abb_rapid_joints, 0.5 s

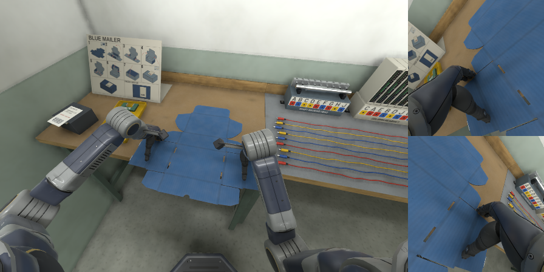R joints 0 21 -19 112 -13 -107 23, 448 -153 871, -14 -5 -99, 97 -22 -13, 96, tips 15 -12 123, 21 107 124, 4 105 125, -13 107 122, -28 104 102. L joints 49 57 -75 97 41 -81 23, 527 204 871, -10 12 -99, -97 22 13, 96, tips 15 12 123, 21 -106 124, 4 -107 125, -13 -107 122, -28 -104 102. Torso joints 546. Base. Head 0 48. Camera 111 1 1405, 67 0 -74, 0 -100 0
T_ROB_R: MoveAbsJ [0.5,20.6,-18.7,112.2,-12.6,-107.3,23.1], vmax, fine, tool0;
T_ROB_R: g_MoveTo 96.0;
T_ROB_R: Set_thumb [15.0,-12.2,123.0];
T_ROB_R: Set_index [21.1,106.5,123.9];
T_ROB_R: Set_middle [3.6,104.9,125.4];
T_ROB_R: Set_ring [-12.5,106.7,121.6];
T_ROB_R: Set_little [-28.2,104.4,102.2];
T_ROB_L: MoveAbsJ [48.9,56.9,-75.0,96.9,40.6,-81.3,23.0], vmax, fine, tool0;
T_ROB_L: g_MoveTo 96.0;
T_ROB_L: Set_thumb [15.0,12.2,123.0];
T_ROB_L: Set_index [21.1,-106.0,124.1];
T_ROB_L: Set_middle [4.3,-107.3,124.8];
T_ROB_L: Set_ring [-12.5,-106.9,121.6];
T_ROB_L: Set_little [-28.1,-104.4,102.2];
Set_torso [545.6];
Set_base [0.0,0.0,0.0];
Set_head [0.0,48.0];

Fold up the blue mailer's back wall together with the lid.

T_ROB_R: MoveAbsJ [-0.1,25.0,-17.8,114.9,-11.7,-114.9,21.8], vmax, fine, tool0;
T_ROB_R: Set_thumb [14.9,-12.0,123.1];
T_ROB_R: Set_index [21.1,105.6,124.3];
T_ROB_R: Set_middle [3.9,105.8,125.4];
T_ROB_L: MoveAbsJ [47.9,59.8,-71.5,99.2,43.8,-86.4,23.6], vmax, fine, tool0;
T_ROB_L: Set_thumb [15.1,12.0,123.1];
T_ROB_L: Set_index [21.1,-105.9,124.5];
T_ROB_L: Set_middle [4.5,-105.6,125.1];
Set_head [-0.1,47.9];
